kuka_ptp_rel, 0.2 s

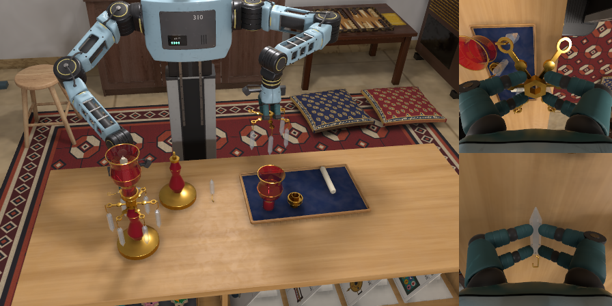R joints 60 44 -90 82 -110 66 -149, 484 -240 25, 1 0 -100, 98 19 1, 6, tips 19 -10 108, 19 11 108, -19 11 108, -19 -11 108. L joints 92 65 -93 117 -88 90 -127, 414 251 262, -5 0 -100, -100 -1 5, 21, tips 19 18 109, 19 -19 109, -19 -18 109, -19 18 109. Torso joints 733. Base. Camera 1660 -7 1118, -78 8 -62, 10 100 1

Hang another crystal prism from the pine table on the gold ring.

R: PTP_REL {A1 0.07, A2 0.11, A3 0.04, A4 0.16, A5 0.04, A6 0.11, A7 0.01}
R: GRIP(0.0)
L: GRIP(6.2)
